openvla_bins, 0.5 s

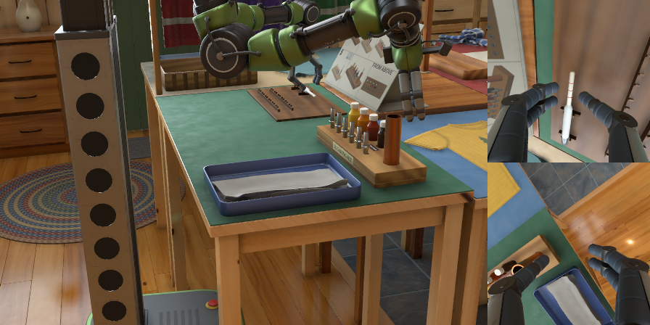R 352 -114 1299, 23 90 36, -25 41 -88, 58, tips 0 -38 145, 12 37 146, -12 37 146. L 218 -265 2108, 38 83 41, -89 44 -7, 30, tips 0 24 145, 12 -23 147, -12 -24 146. Base. Camera 1389, -3 -93 -36

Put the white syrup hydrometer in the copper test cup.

128 131 120 129 129 126 119 128 128 128 128 128 128 128 128 128 128 128 128 128 128 128 61 128 128 128 128 128 128 128 128 128 128 128 128
